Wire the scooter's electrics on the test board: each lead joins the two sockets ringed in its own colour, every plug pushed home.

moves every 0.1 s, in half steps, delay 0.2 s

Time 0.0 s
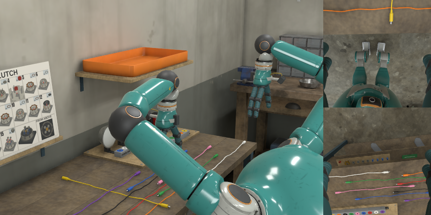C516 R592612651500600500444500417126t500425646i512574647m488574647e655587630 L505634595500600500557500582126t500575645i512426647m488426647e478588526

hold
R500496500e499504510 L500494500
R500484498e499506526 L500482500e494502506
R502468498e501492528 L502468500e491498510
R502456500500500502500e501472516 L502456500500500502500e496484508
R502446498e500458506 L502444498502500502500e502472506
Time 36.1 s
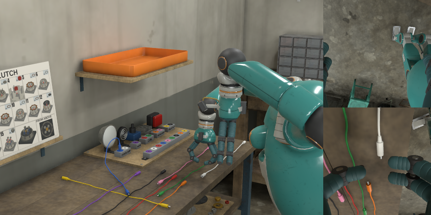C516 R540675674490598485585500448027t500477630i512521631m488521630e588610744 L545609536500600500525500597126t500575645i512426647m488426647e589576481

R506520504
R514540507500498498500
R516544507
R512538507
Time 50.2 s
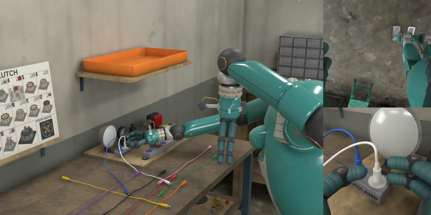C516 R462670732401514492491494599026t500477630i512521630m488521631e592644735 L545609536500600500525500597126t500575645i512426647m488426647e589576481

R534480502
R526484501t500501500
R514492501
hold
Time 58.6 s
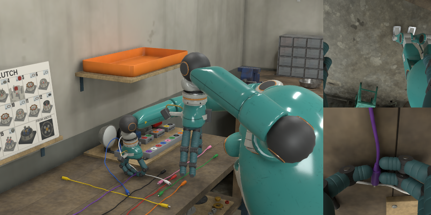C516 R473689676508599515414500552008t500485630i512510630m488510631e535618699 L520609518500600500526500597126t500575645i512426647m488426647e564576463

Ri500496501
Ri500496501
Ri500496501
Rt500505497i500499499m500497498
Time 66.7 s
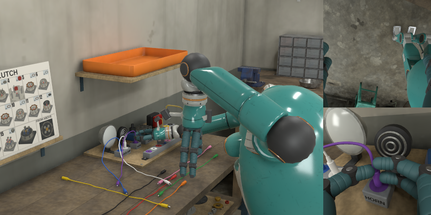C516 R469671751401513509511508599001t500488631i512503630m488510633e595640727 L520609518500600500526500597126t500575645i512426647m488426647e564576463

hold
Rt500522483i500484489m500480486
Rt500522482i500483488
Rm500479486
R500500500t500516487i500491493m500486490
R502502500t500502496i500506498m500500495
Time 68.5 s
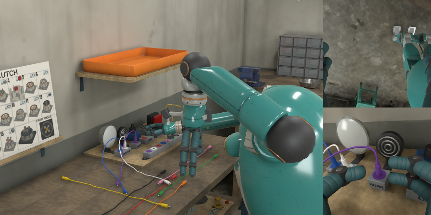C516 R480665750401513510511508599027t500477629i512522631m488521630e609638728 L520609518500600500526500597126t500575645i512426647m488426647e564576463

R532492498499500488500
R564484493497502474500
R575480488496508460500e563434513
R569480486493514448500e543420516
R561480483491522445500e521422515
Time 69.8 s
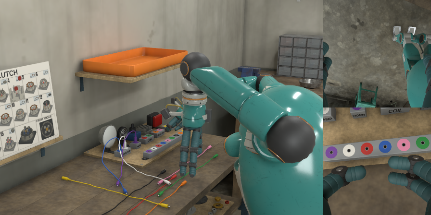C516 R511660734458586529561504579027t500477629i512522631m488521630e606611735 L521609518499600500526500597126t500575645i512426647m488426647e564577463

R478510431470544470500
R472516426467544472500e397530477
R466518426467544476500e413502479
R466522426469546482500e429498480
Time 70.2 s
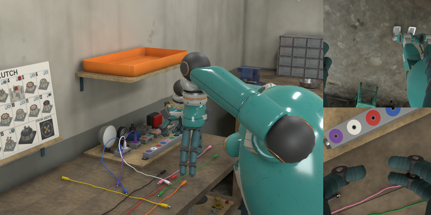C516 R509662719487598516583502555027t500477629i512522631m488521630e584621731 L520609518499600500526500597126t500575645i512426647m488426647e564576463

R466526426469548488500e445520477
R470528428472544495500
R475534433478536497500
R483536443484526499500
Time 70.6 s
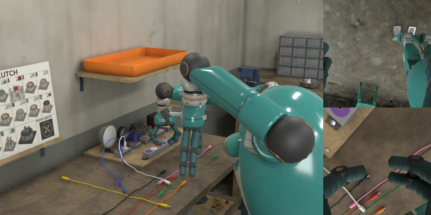C516 R502667702502600493597500523027t500477629i512522631m488521630e571624726 L520609518500600500526500597126t500575645i512426647m488426647e564576463

R492532456492516500500
R499522474
R500508492498502500500
hold
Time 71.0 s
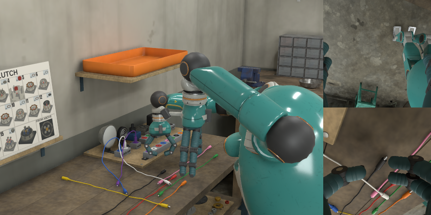C516 R499674690501599483600500506027t500477629i512522631m488521630e568630723 L520609518500600500526500597126t500575645i512426647m488426647e564576463

R500500500
hold
B501503505
B503510516
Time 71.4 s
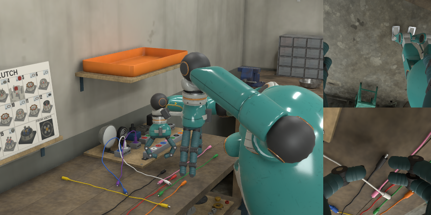C516 R499675689501598482600500505027t500477629i512522631m488521630e568630723 L520609518500600500526500597126t500575645i512426647m488426647e564576463

B506518528
B508524537
B509529544
B509531547
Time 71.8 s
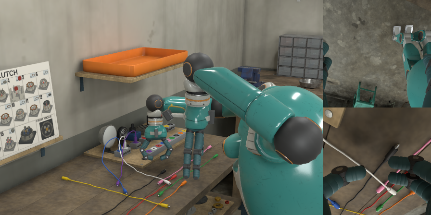C516 R490675679502598482599500511027t500477629i512522631m488521630e555630714 L522608509499600500520500598126t500575645i512426647m488426647e570576454

B509531547
B508527542
B507521534
B505514523
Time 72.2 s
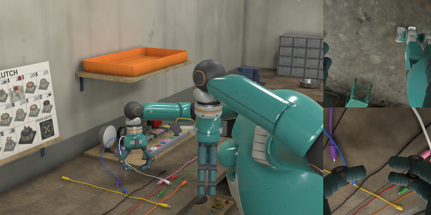C516 R472675650505598483597500525027t500477629i512522631m488521630e531630695 L528609486499600500506500600126t500575645i512426647m488426647e583576439

B502507511
hold
hold
hold
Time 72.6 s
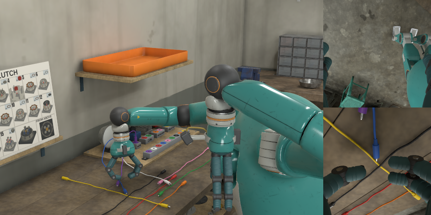C516 R466675637506598483595500531027t500477629i512522631m488521630e524630688 L531609477499600500500500600126t500575645i512426647m488426647e588576435

hold
hold
hold
hold
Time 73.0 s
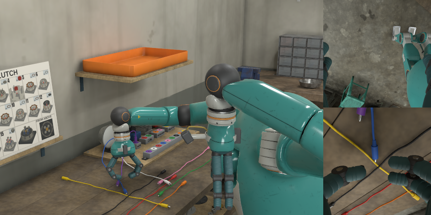C516 R466675638506598483595500531027t500477629i512522631m488521630e525630688 L531609478500600500500500600126t500575645i512426647m488426647e587576436

R500520504
R498542506500502500500
R498546506
R498540506
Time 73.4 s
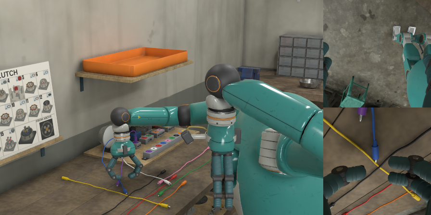C516 R466678638506598483595500531027t500477629i512522631m488521630e525632688 L531609478499600500500500600126t500575645i512426647m488426647e587576435

R498532504
R500526502
R500520500
R500514500
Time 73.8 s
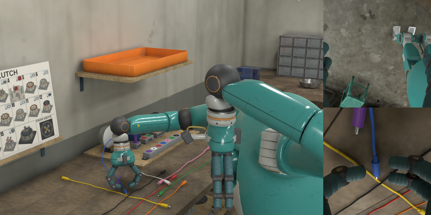C516 R465686639505598483595500530027t500477629i512522631m488521630e526635687 L531609478500600500500500600126t500575645i512426647m488426647e587576435

R500508500
hold
hold
R500500500i500500501
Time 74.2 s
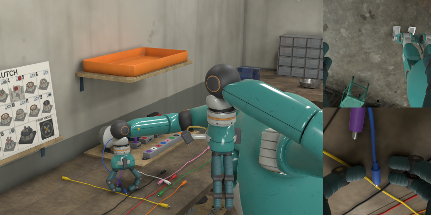C516 R466688639505598483595500530027t500477629i512521630m488521630e527635687 L531609477499600500500500600126t500575645i512426647m488426647e588576435

R500494500
R498494502t500501500
R498498504
R500504502
R500508500
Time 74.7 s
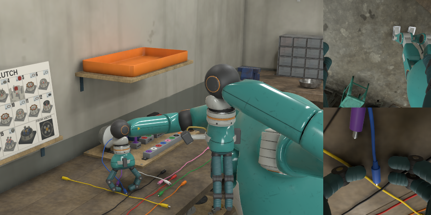C516 R465688639505598483595500530027t500478629i512522631m488521630e527635687 L531609478500600500500500600126t500575645i512426647m488426647e587576435

hold
hold
R498504500t500504500i500496500m500496500
Ri500496501m500495500
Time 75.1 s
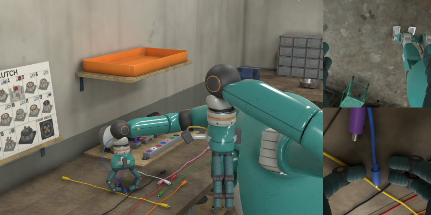C516 R465688640505598483595500530026t500478629i512521630m488521630e527635687 L531609477499600500500500600126t500575645i512426647m488426647e588576435

Rt500504500i500496501
Rt500503500i500496501m500495500
Ri500496501m500495500
Rt500503500i500496501m500495500
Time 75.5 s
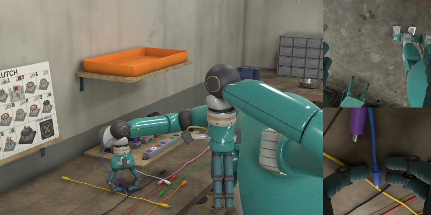C516 R465689640505598483595500530017t500483629i512517630m488516630e527635687 L531609478500600500500500600126t500575645i512426647m488426647e587576435

Rt500503500i500496501m500495500
Rt500504500i500496501m500495500
Rt500504500i500496501m500495500
Rt500499500i500496501m500501500
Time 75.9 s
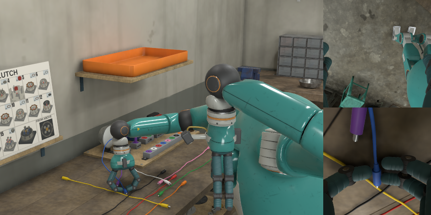C516 R465689640505598483595500530008t500486630i512512630m488511631e527635687 L531609477500600500500500600126t500575645i512426647m488426647e587576435

Ri500496501
Rt500504498i500499500m500496498
R500504500t500513492i500494496m500489494
Rt500519486i500488492m500483490
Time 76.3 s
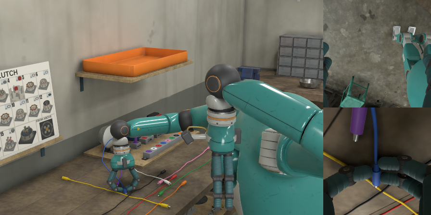C516 R465688640505598483595500530007t500486630i512509630m488511631e527635687 L531609478499600500500500600126t500575645i512426647m488426647e587576435

R500502500t500520486i500485491m500482489
R500496500t500519486
R500488500t500517489i500488494m500484491
R498482500t500514491i500490495m500486493
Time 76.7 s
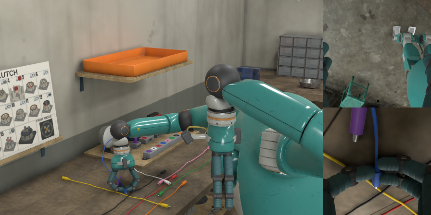C516 R465689640505598483595500530003t500489629i512508629m488509630e527635687 L531609478500600500500500600126t500575645i512426647m488426647e587576435

R500480500t500515490m500486492
R500476500i500489494m500485492
R500474500
R500484500
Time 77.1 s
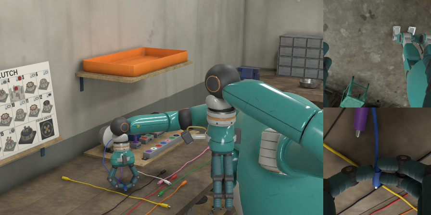C516 R465684640505598483595500530003t500489629i512508629m488509631e526633688 L531609478499600500500500600126t500575645i512426647m488426647e587576435

hold
hold
hold
R480484495500502500500
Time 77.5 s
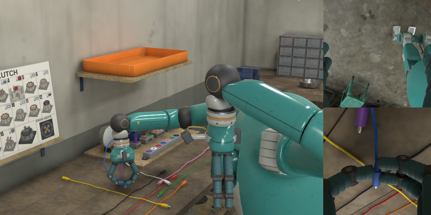C516 R465682640505598483595500530003t500488629i512508630m488509631e526632688 L531609478499600500500500600126t500575645i512426647m488426647e588576435

R459470488500504500500
R445464483502506500500
R439466481502508500500
R441472481500510502500
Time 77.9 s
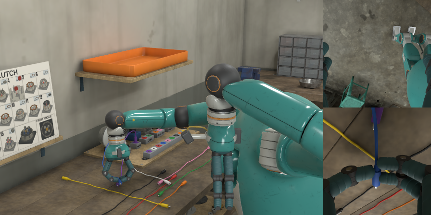C516 R458677637505598483596500527003t500488629i512508630m488509631e520630683 L531609478499600500500500600126t500575645i512426647m488426647e587576435

R447484485500510502500
R458502490502506500500
R470514490
R484512495
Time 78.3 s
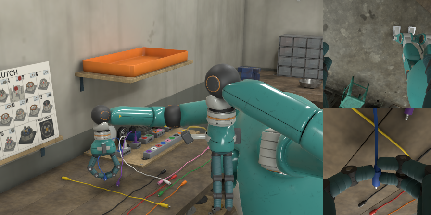C516 R446673634504599483598500521003t500488629i512508630m488509631e511627675 L531609478499600500500500600126t500575645i512426647m488426647e587576435

R494504500
hold
hold
R500522500
R500542500
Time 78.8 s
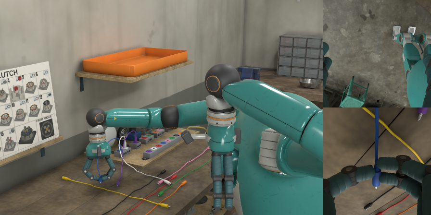C516 R444675633504599483598500521003t500488629i512508630m488509631e510627673 L531609478499600500500500600126t500575645i512426647m488426647e587576435

R502550500
R500544500
R502538500
R500526500
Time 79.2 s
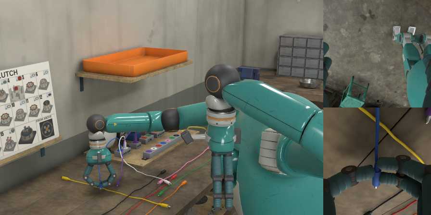C516 R444683633504599483598500521003t500488629i512508630m488509631e511631672 L531609478500600500500500600126t500575645i512426647m488426647e587576435

R500514500
hold
hold
hold
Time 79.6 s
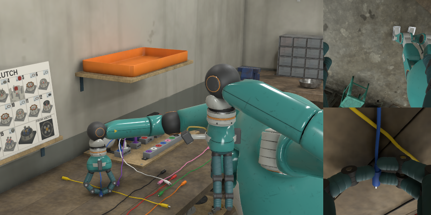C516 R444688633504599484598500521003t500488629i512508630m488509631e511633671 L531609478499600500500500600126t500575645i512426647m488426647e588576435

Rt500515490i500490494m500486492
Rt500507494i500497497m500494495
Rt500496500i500507500m500505498
Rt500490500i500513501m500512499
Rt500489501i500513501m500512500
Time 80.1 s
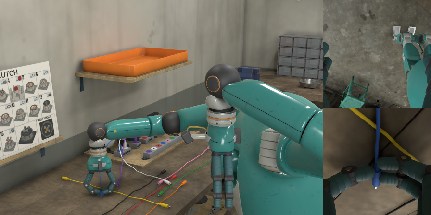C516 R444688633504599484598500521005t500488629i512510629m488510630e511633671 L531609478500600500500500600126t500575645i512426647m488426647e588576435

Ri500508501
Rt500497500m500503500
Rm500501500
hold
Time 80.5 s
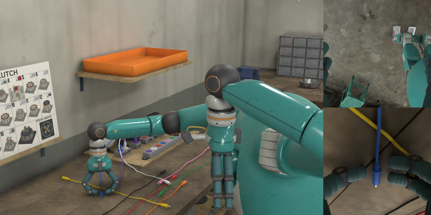C516 R444688633504599484598500521027t500477629i512522630m488521630e511633671 L531609478500600500500500600126t500575645i512426647m488426647e587576435

hold
R500498500
R500490500
R500480500
R500466500
R500454500
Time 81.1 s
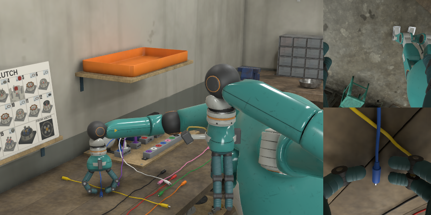C516 R444686633504599484598500521027t500477629i512522630m488521630e511632672 L531609478500600500500500600126t500575645i512426647m488426647e587576435

R498448500
R498456500e496488500
R500474498
hold
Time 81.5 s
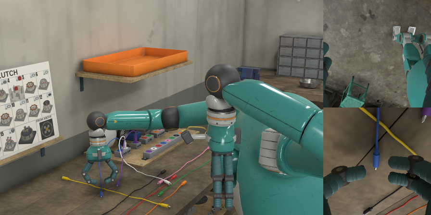C516 R444675633503599483598500521027t500477629i512522630m488521630e510628673 L531609478499600500500500600126t500575645i512426647m488426647e588576435

hold
hold
R513492523500504500500
R528486546500506500500
R539484560498510500500
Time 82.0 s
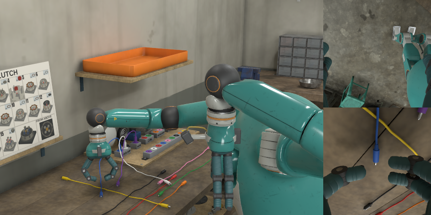C516 R444674633504599483598500521027t500477629i512522630m488521630e511628674 L531609477500600500500500600126t500575645i512426647m488426647e587576435

R543488564498516500500
R539494560500516500500
R533502552500514500500
R524514539500510498500
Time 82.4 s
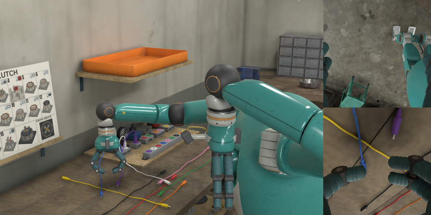C516 R453671647501598483599501511027t500477629i512522630m488521630e521627687 L531609478499600500500500600126t500575645i512426647m488426647e588576435

R517522527
R509516513
R502506504
hold
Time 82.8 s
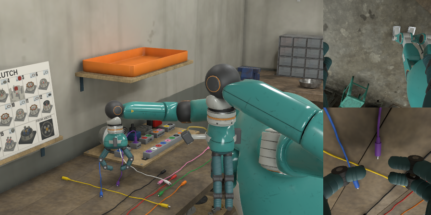C516 R457675655501598483600500506027t500477629i512522630m488521630e526627691 L531609478500600500500500600126t500575645i512426647m488426647e588576435

hold
R502522502500506502500
R502542504500512502500
R504546504500512500500
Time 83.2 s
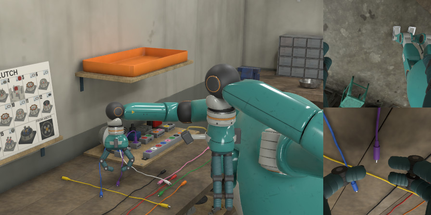C516 R457675655501598483600500505027t500477629i512522630m488521630e527628691 L531609477499600500500500600126t500575645i512426647m488426647e588576435

R502540504500508500500
R502534502
R500526500
R500520500
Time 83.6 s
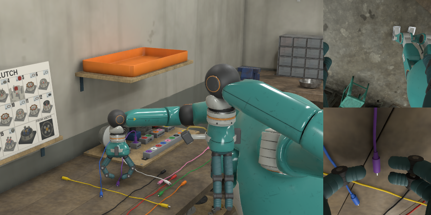C516 R458685656499598482600500498027t500477629i512522630m488521630e529632691 L531609478500600500500500600126t500575645i512426647m488426647e587576435

R500516500
hold
Ri500499501
hold
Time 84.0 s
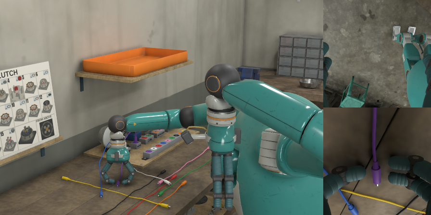C516 R458688656499598483600500498027t500477629i512522630m488521630e529633690 L531609477499600500500500600126t500575645i512426647m488426647e588576435

hold
R500498500
R500494502i500500502
R498496504
R500498504
R500504502i500500499
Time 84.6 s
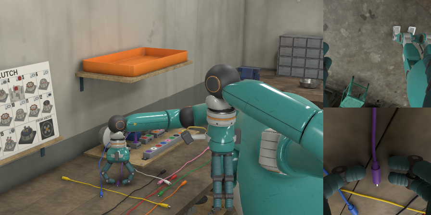C516 R458688656499598483600500498027t500477629i512521631m488521630e529632691 L531609478500600500500500600126t500575645i512426647m488426647e587576435

R500508502i500500499
hold
hold
hold
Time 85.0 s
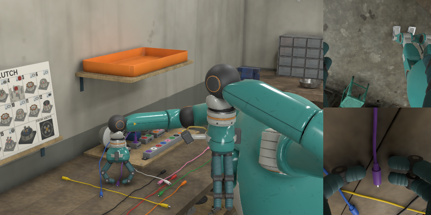C516 R458688656499598482600500498027t500477629i512521630m488521630e529633691 L531609477499600500500500600126t500575645i512426647m488426647e588576435

Rt500505500i500496501m500495500
hold
hold
Rt500503500i500496501m500495500
Rt500503500i500496501
